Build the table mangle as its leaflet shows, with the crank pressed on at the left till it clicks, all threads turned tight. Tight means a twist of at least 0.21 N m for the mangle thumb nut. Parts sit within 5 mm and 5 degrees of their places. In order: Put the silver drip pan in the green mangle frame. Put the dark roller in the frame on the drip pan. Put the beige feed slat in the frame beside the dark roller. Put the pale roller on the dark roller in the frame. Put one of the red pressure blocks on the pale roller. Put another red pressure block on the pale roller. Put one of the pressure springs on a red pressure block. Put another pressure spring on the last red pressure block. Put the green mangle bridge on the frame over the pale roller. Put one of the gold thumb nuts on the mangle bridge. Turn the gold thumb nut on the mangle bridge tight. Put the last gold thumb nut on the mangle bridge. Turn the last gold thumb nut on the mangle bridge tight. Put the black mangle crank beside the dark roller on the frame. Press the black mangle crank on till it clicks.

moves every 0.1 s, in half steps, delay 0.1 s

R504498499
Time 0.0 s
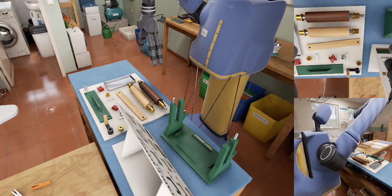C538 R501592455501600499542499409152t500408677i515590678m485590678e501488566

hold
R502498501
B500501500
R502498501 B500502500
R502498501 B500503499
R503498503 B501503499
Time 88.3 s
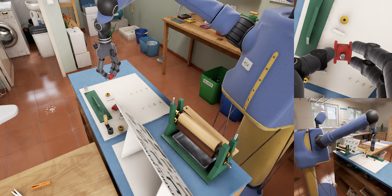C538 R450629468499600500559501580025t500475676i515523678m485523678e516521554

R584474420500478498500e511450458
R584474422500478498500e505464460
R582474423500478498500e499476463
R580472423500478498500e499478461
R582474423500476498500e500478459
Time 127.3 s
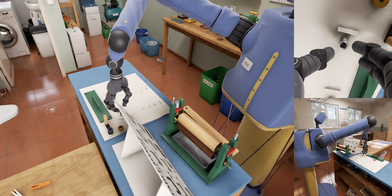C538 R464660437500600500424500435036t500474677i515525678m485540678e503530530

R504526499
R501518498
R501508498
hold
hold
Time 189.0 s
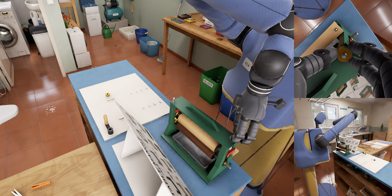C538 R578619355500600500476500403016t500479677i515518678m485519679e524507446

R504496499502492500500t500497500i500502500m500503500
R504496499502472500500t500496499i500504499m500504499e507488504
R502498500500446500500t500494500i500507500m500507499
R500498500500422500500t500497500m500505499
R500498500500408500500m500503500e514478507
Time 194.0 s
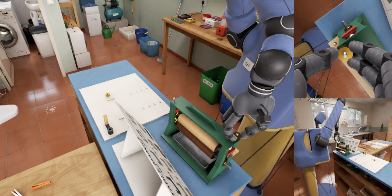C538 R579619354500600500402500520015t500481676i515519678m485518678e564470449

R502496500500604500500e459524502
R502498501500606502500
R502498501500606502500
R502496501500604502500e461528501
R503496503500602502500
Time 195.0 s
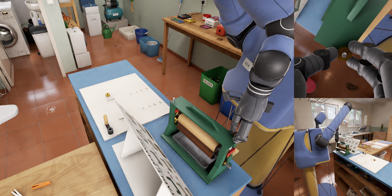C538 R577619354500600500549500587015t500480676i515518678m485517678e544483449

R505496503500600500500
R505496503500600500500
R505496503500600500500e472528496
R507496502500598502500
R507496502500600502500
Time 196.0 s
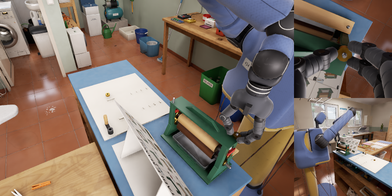C538 R577619355500600500572500430015t500479676i515517678m485518678e529498448

R508496500500600500500
R508496498500600500500e482528494
R508496498500596500500
R508496498500566502500
R506496499500528502500
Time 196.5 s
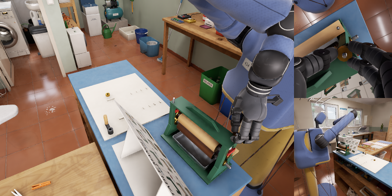C538 R578619355500600500489500401015t500480676i515518678m485518678e525505446

hold
hold
Rt500512495i500492497m500492497e505490505
R506494499t500502500i500499500m500499500e510480508
R506494499500496500500t500499500i500501500m500501500e508484506
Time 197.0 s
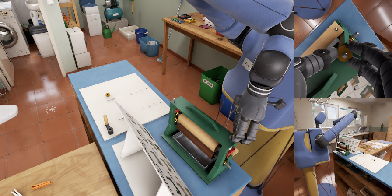C538 R578619355500600501476501403015t500480676i515518678m485518678e525505446

R506494499500490500500t500497500i500502500m500502500e503492505
R503496497500468500500t500496499i500503499m500503499e503492505
R501496498500442500500t500495499i500505499m500505499
R502498500500420500500t500496500i500505500m500505500e512480507
R502500500501406498500m500503500
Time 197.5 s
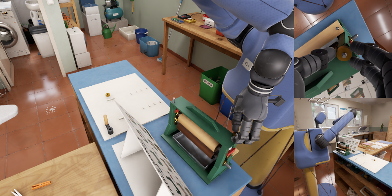C538 R578619355500600500498500400024t500475676i515522677m485523678e527502447

R500498500501402498500e518474508
R501498498501400498500
R501498498500400500500
R501498498500398500500e522474505
R501498498500400500500
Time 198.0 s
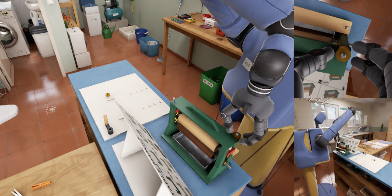C538 R578619355500600500576500435030t500473676i515525678m485526678e532495448

R501498498500400500500e526472504
R501500498501400498500
R501498498501400498500e528474504
R503498497500400500500
R504498499500400500500
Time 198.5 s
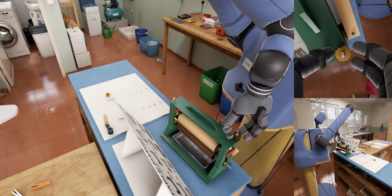C538 R578619355501600501598499522030t500473676i515525678m485526678e540488449

R504498499500400500500e527474502
R502498500500400498500
R504498499501400498500e532472503
R504498499502396500500
R504498499500396500500
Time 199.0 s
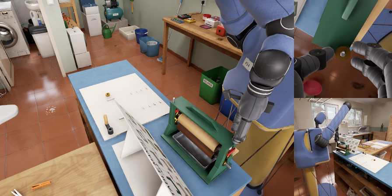C538 R578619354500600500542499591030t500473676i515525678m485526678e548480449

R504498499500396498500e533476502
R502498500500396498500
R504498501500396498500
R504498501502396500500e539476499
R502498501502394500500
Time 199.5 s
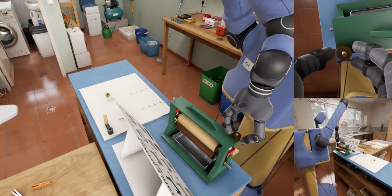C538 R578619354500600500451500587030t500473676i515525678m485526678e558473449

R504498501500396498500e543476498
R504498501500418498500
R502498501500460500500
R500500500500490500500
R500500500
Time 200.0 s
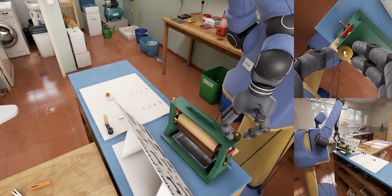C538 R579619355500600500404500529030t500473676i515525678m485526678e568468448

hold
Rt500504500i500496500m500496500
hold
Rt500504500i500496500m500496500
R502498500500502500500t500504500i500496500m500496500
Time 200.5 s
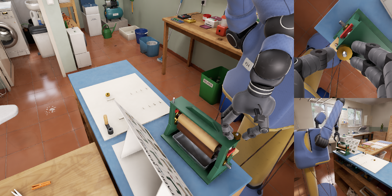C538 R578619355500600500404500529025t500476676i515523678m485523678e567468448

R502498500500504500500t500504500i500501500m500496500
R504498499500508500500t500499500i500501500m500496500
R504500499500524500500t500499500m500496500
R502500500500550502500t500503499i500497499m500499499
R501498498500576502500t500511496i500491497m500493497
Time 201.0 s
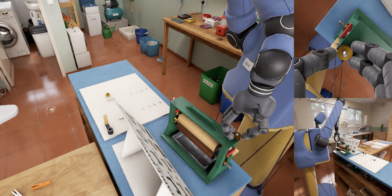C538 R579619355500600500407500537021t500477677i515523678m485519678e566469449

R501498498499592502500t500518493i500486495m500488495e461522501
R500498498499602502500t500519492i500486495m500487495
R500498498499604502500e459524502
R500498500500606500500
R500496500500604500500e461526501
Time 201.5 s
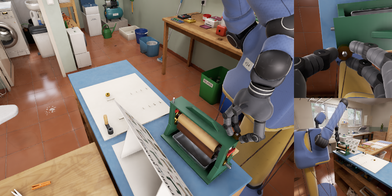C538 R578619354500600500465500593015t500480676i515520677m485516676e556475449

R500498502500604502500m500490497
R500496502500604502500
R501496504499602502500e466528502
R501498504499600502500
R503498505500600502500e471526499
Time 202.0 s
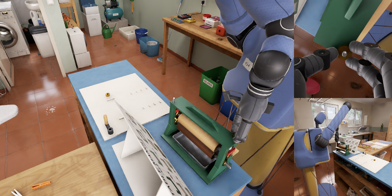C538 R578619354500600500555500583015t500480676i515520677m485516677e546482449

R503496505500600500500
R503496505500600502500
R503496505500600502500e472526496
R505498505500602502500
R507496504500600500500e473526498
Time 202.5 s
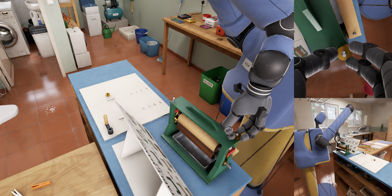C538 R577619354500600500600500507015t500480676i515519677m485516677e538489449

R507496504500600500500
R507496504500600502500
R509496504500600502500e477528497
R509498504500600500500e479526497
R511496502500600500500e479528497
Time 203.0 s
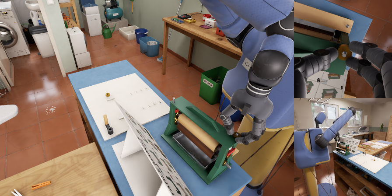C538 R577619355500600500566500425015t500480676i515519677m485516677e531496448

R511496502500596500500e480528494
R510498500500586502500
R510496500500568500500
R510496498500536500500
R508496498500512500500
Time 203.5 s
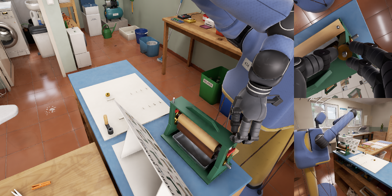C538 R577619355500600500491500400015t500480676i515519677m485516677e527503447

hold
hold
R504498499500500500500
hold
R504498499
hold
R502498500500500500500
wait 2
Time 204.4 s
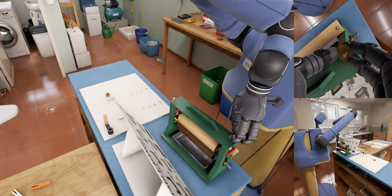C538 R577619356500600500485500401015t500481676i515520677m485517677e526503447

hold
R506496499500498500500t500515494i500489496m500490496
R508496498t500506498i500495499m500496499
R507496496500496500500t500499500i500501500m500501500
R508496498500490500500t500498500i500502500m500502500
R508496498500468500500t500498500i500503500m500503500
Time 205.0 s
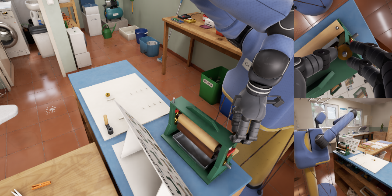C538 R577619355500600500488500401018t500479676i515521678m485518678e526503447

R506498499502444500500t500497500i500504500m500504500
R503498497502420500500t500495500i500504500m500506500e514480505
R501500498501406498500i500502500m500506500
R502498500500402498500i500501500e518474508
R502498500500400500500m500502500
